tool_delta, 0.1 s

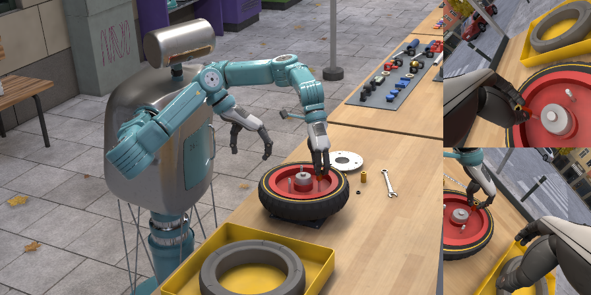R 20 747 1490, -1 100 0, 92 1 -40, 75, tips 15 2 124, 21 92 125, 4 92 125. L 214 867 1583, 0 100 0, -20 0 98, 10, tips 15 -33 125, 21 -58 125, 4 -58 125. Base. Camera 1020, -3 44 90, 100 8 0

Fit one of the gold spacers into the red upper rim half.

R500500500500500500499t500500500i500501500m500500500 L500500517500500500490t500490497i500502499m500505498 B500500500
